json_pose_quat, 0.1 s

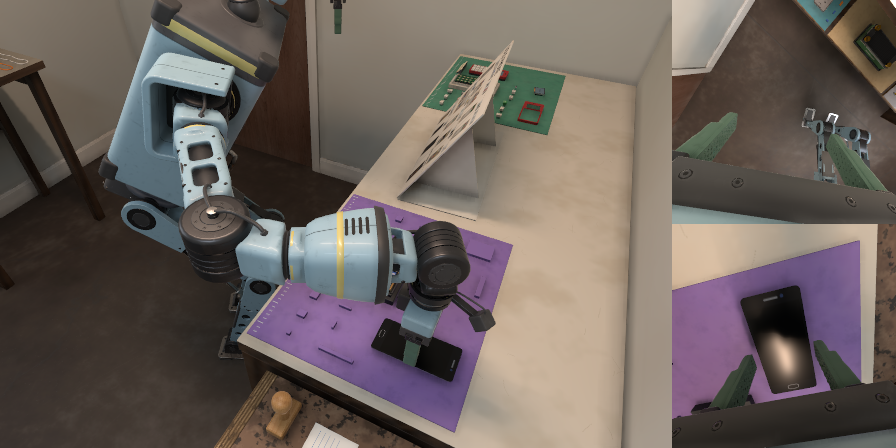R 475 -603 37, -1 0 -100, -46 -89 0, 71. L 345 429 208, 0 0 -100, 0 -100 0, 110. Base. Camera 332 -1022 689, 0 74 -68, 100 0 0
{"right": {"position": [0.475, -0.603, 0.037], "rotation": [0.001, -0.971, 0.238, 0.007], "gripper": 0.071}, "left": {"position": [0.345, 0.429, 0.208], "rotation": [0.000, -1.000, 0.000, 0.000], "gripper": 0.110}, "base": [0.000, 0.000, 0.000]}

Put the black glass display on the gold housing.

{"right": {"position": [0.475, -0.603, 0.031], "rotation": [0.001, -0.971, 0.239, 0.007], "gripper": 0.079}}
